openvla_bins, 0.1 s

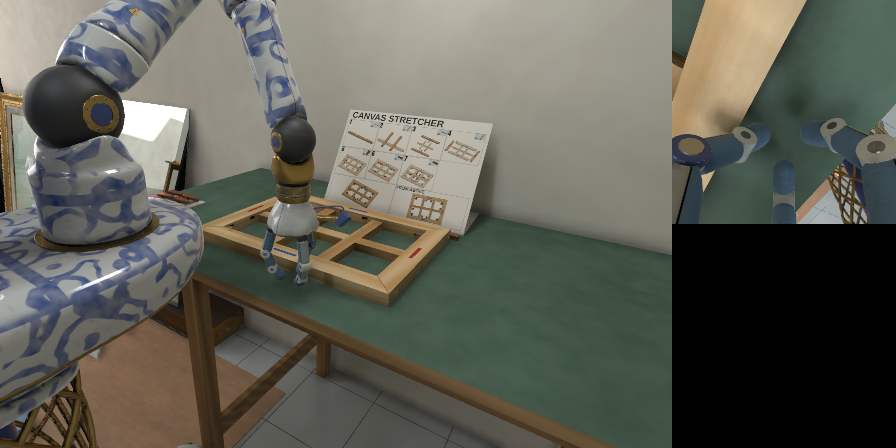R -81 92 755, -4 92 39, -53 31 -79, 29, tips 0 -21 147, 20 11 147, -20 12 147. Base. Camera 404, 3 -92 -38

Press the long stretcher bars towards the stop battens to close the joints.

129 127 130 128 128 128 51 128 128 128 128 128 128 128 128 128 128 128 128
